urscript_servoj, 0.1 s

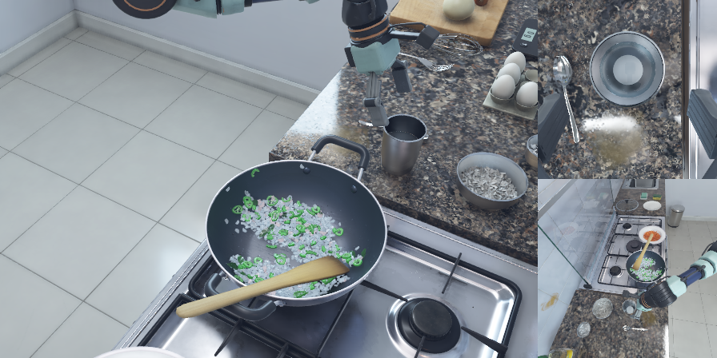R joints -40 4 88 -17 -73 43, 382 233 1038, 43 0 -90, -1 -100 0, 96. Torso joints 584. Camera 575 -523 1623, -35 61 -71, 87 50 0
servoj([-0.6946, 0.0705, 1.5307, -0.2970, -1.2656, 0.7424])
rq_move(0)
set_torso([0.584])

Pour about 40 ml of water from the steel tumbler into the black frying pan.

servoj([-0.7246, 0.0577, 1.3788, -0.4581, -1.0157, 0.8819])
